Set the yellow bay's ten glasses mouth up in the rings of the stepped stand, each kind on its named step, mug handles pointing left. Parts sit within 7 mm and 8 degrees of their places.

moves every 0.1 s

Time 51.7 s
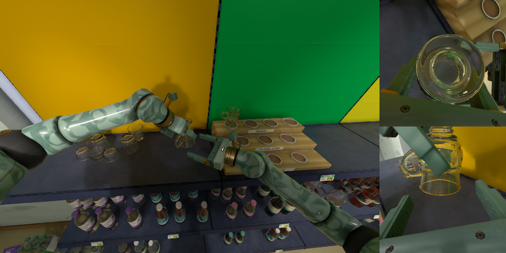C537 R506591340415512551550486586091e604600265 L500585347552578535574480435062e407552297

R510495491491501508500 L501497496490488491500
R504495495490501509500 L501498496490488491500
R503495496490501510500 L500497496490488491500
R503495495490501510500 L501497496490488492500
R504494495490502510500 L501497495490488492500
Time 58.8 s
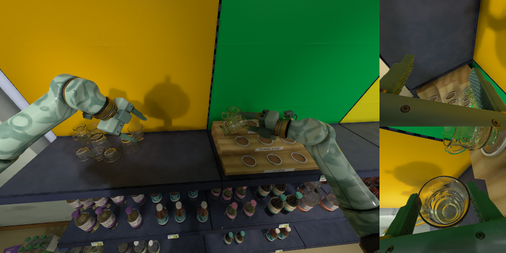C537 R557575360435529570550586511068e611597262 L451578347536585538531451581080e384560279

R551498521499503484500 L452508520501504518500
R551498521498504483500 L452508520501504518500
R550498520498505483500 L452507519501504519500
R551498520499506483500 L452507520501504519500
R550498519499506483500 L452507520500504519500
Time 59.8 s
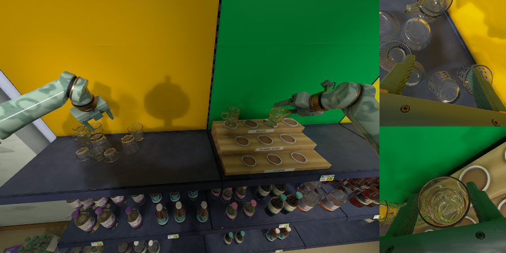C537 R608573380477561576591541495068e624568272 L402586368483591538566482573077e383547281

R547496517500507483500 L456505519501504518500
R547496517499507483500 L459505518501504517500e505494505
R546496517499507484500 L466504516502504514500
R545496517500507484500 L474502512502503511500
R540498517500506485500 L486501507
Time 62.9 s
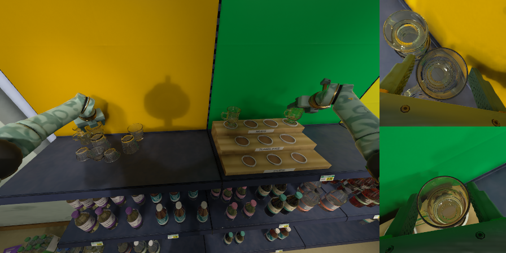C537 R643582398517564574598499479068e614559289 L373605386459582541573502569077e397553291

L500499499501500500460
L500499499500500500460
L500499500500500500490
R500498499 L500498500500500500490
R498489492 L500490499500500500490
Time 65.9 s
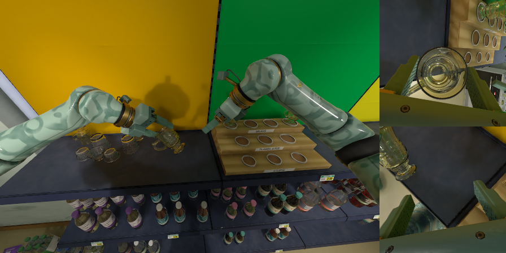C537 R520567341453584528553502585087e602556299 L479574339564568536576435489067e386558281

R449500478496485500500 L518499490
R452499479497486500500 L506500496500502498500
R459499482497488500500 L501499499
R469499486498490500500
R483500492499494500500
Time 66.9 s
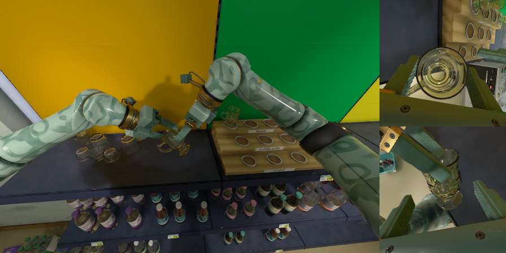C537 R495567331449585509529507595087e584554308 L484574337568565533572432485067e387560282

R492512501
R486524503501500499500
R483528504
R485525504
R488521502
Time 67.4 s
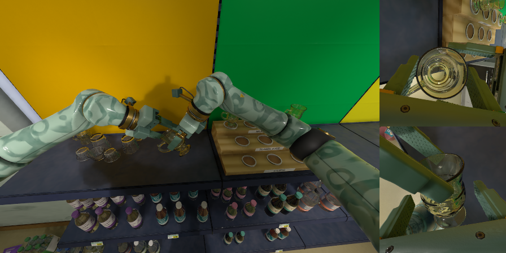C537 R488579333449586510529506596087e580560308 L484575337568565533572432485067e387560282

R491516501e492512499
R495509500e494509499
hold
hold
R500499499500500500460
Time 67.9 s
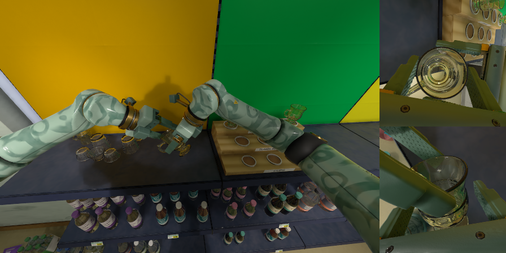C537 R486583334449586510529506595086e577563308 L484575337568565533572432485067e387560282

R500499499500500500460
R500499499500500500460
R500500499500500500490
R500500499500500500490 L500500499500500500517
R500500500500500500490
R500499500
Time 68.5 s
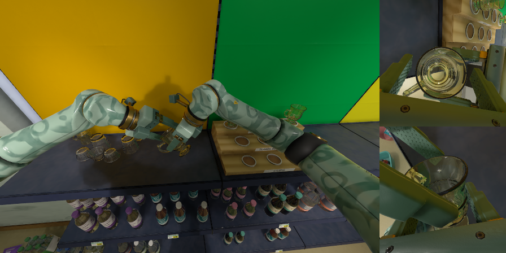C537 R486583334449586510529506595063e577563308 L484575336568565533572432485084e387560282

hold
R502498499 L498498499
R507498502501501501500 L490490494
R513499506502501503500 L480481490
R522499510503502505500 L468479490501499501500
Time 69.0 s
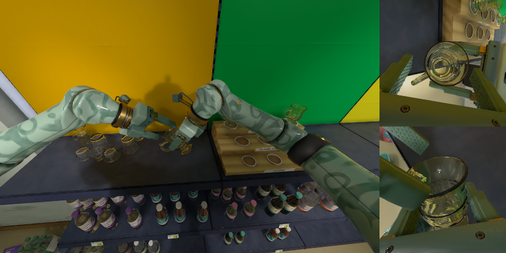C537 R489583335448584512530505595063e580564307 L479571335568565533572432485084e384558279

R530498513503503506500 L460482493502498503500
R537497517504505507500 L454494502503497506500
R542497521505505508500 L451505511504496508500
R544498522506505509500 L450512516505496509500
R545498522506506509500 L450514518505495509500
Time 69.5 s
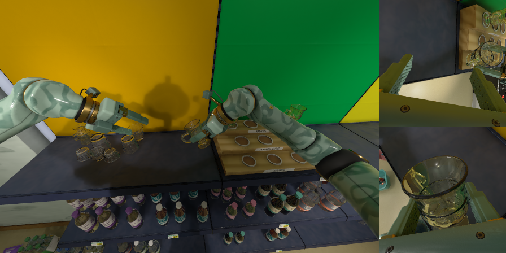C537 R508582345438575523537502593063e598570297 L455569338559569541580441486084e373553267

R545497522505506508500e529512475 L450514518505495509500
R544497521505505508500 L450514517505495509500
R544497521506505508500 L449513517505495509500
R545497522506506508500 L449513517505495509491
R545497522506505509500 L450513517505495510500
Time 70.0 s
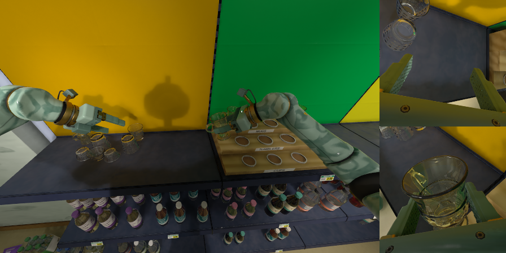C537 R532580356430562537546499589063e612574284 L428577347543573553589456488084e368552257

R545497522505505509500 L450513517505495510500
R545497521505506509500 L450512517506495509500
R544497521506506508500 L450513517506494509500
R544497521506505508500 L449513517505494509500
R545497522506505509500 L450512517505495509500
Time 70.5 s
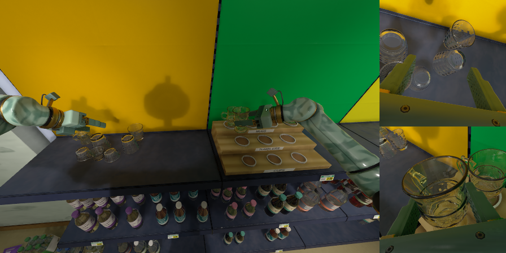C537 R556579368425545549554498584063e618577276 L401584357525574563596473493075e367552253

R545497522505506509500e498507497 L450512517506495509500
R544498523505506508500 L450512517506495509500
R541501526505505508500 L450512517506494509500
R537504529505505507500 L450512517505494509500
R524509530503504505500 L453511517505495509500e504503510
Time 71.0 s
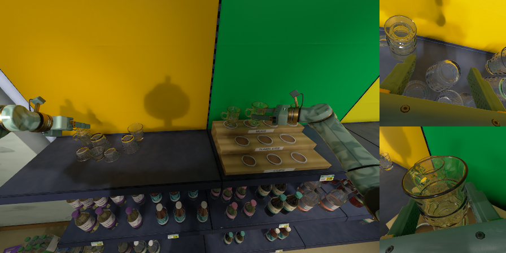C537 R579579382425528559562499579063e615578278 L374591366508570571599489500075e368555255

R511512530502502502500 L457509515505496508500
R502512525 L464507512505496507500
R498510519 L472506509504497505500
R497505510 L485503505502498503500
hold
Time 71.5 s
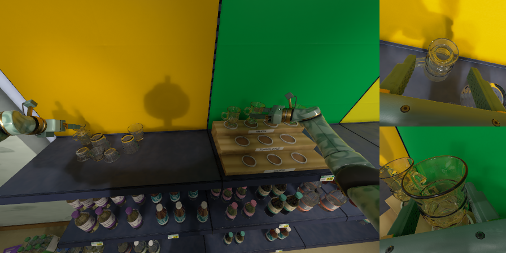C537 R583584393425526561563499577063e606575289 L358595372497565576600500505075e370557259

hold
hold
R500499499
hold
R500502500 L500503505
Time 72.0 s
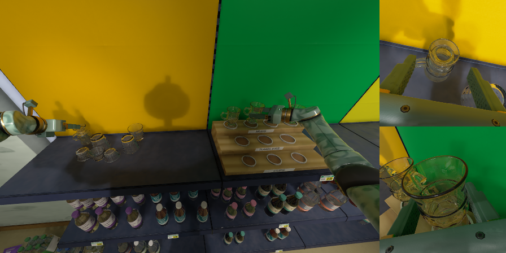C537 R582585393425526561563499577063e606575289 L357595372496565576600500505075e370557259

R500507499499499500500 L500509513
R500510500498498499500 L500515521
R500510501 L499517524
R499508500 L499516521
R499507499 L499513516
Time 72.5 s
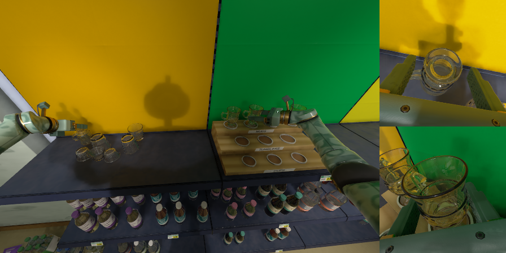C537 R582589393425528560562500578063e605574290 L357602382496565576600500505075e377561270

R500504498 L499510511
L499508509
L499505507
L499502504
hold
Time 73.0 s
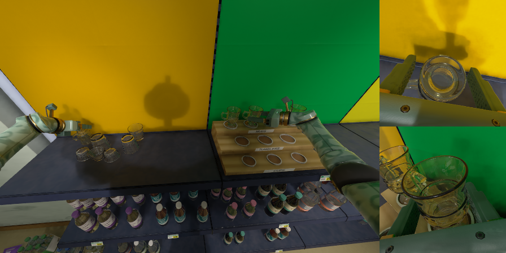C537 R582590394425527560562500578063e604574291 L356606387496565576600501505075e384562278

L500500499
R500501499500500500516 L500500499500500500460
L500500499500500500460
L500499500500500500460
R500500500 L500499500500500500490
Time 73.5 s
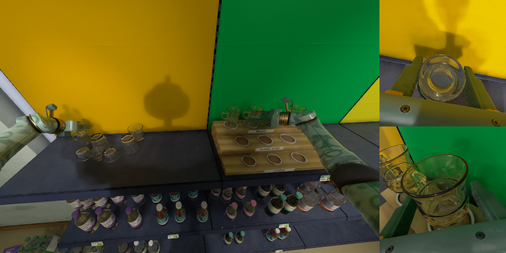C537 R582590393425527560562500578079e604575291 L356606387496565576600501505057e384562278

R503497497 L500494499500500500490
R509491491 L501486499501500500490
R516486483 L500473499
R521483475 L501460498
R521482469501499500500 L507454496499501498500
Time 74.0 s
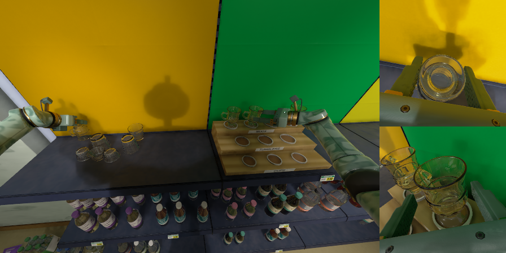C537 R588586387425528560562500578079e611575284 L357596387496564576600501505057e381558276

R516481465503497499500 L516455494497502494500
R505481466506494498500 L527464492494502490500
R492483470509492497500 L538478489492503487500
R483487476510490497500 L544489488492504485500
R478489481511489497500e500508492 L545495487492504484500
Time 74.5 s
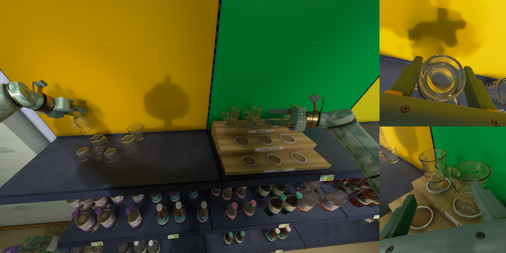C537 R589578372421525556555490583079e621577271 L369581383508571570599486503057e378550274

R476490484512489497500 L546498487491504483500
R475491485511490497500 L546499487491504483500
R475492485511490497500 L547499487491504484500
R475492485511490497500 L547499486491504484500
R475492485511490497500 L547499486491505483500
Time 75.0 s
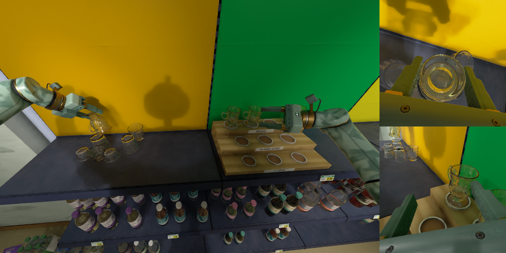C537 R576573364413520544537469587079e620580269 L393580376534575557591458502057e378551274

R475492485511490496500 L546499486491505483500
R475493486511490496512 L546499486491504483500
R476493486511490497500 L546498486491504484500
R476492485511490497500 L546498486492504484500
R476492485511490497500 L546498486492504483500
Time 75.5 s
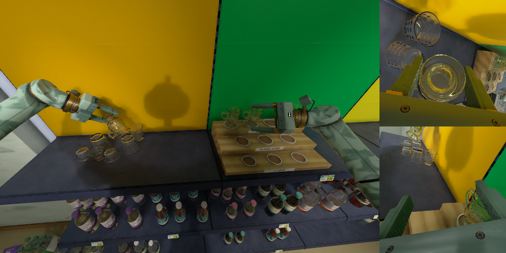C537 R562569356407518531517447583091e619581270 L420580368561568540573432505057e379554275

R476493485511490496500 L545497486491504483500
R475493485511490496500 L544497486491504484500
R476492485511490497500 L544496487491504484500
R476493485511490497500 L544496487491504484500
R476493486511490497500 L544496486492504484500
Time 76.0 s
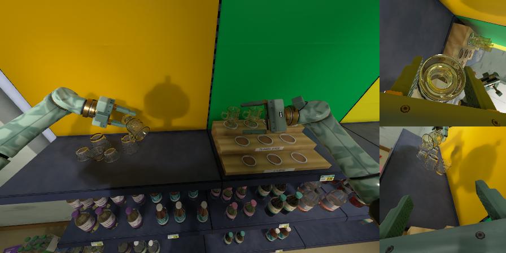C537 R550566349404519518500432574091e616582273 L441578362580554527552416513057e383561278

R476493486511490496500 L543496486492503484500
R476493485511490496500 L543495486492503484500
R476493485511490497500 L542495487491504484500
R477493485511490497500 L542496487491504484500
R477493486511490496500 L543496487491504484500
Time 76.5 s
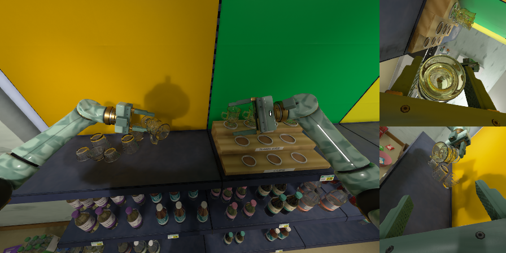C537 R535562341403524503482418554091e613581279 L467576354595529513525407527057e390571280

R477493486511490496500 L542495486492504484500
R476494485511490497500 L542495486492504484500
R477494486511491497500e488499512 L541495487492503484500
R479494487510491497500 L539495488492503485500
R482495489509492497500 L534495489493503486500
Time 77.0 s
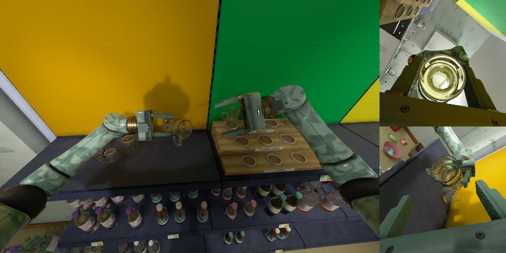C537 R523559334405531492468411533091e608579285 L489574347600502504500409540057e401583282

R485496490507494498500 L528497491494503488500
R490497493505496499500 L519497494496502492500
R496498496 L509498497
hold
R500499499500500500500 L499500499499500500500
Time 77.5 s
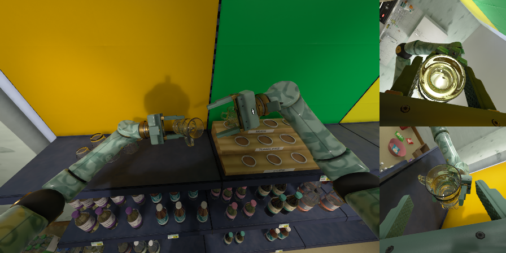C537 R519558331407534488464410523091e606578288 L498573345600490501491412546057e407589282

hold
hold
R500500500
R498501499
R486505498500500499500
R474509496 L500499499
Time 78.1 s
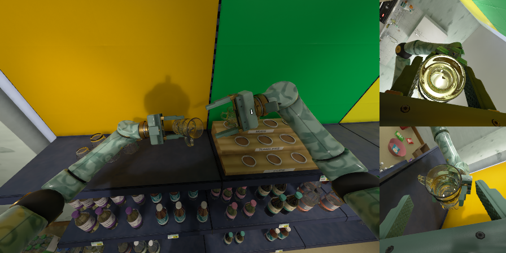C537 R518558331407534488464410523091e604578288 L498573345600490502491412547057e407589282

R469510496500500499500
R471510496
R476508496
R483506496
R491503498
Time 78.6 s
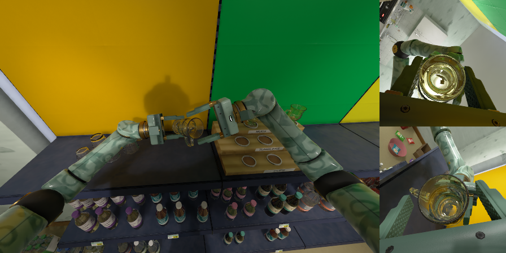C537 R503564329407535488463410524091e597582291 L498573345600490502491412547057e407589282

R497501499
hold
R501499499500500500460
R501499499500500500460
R500500499500500500460
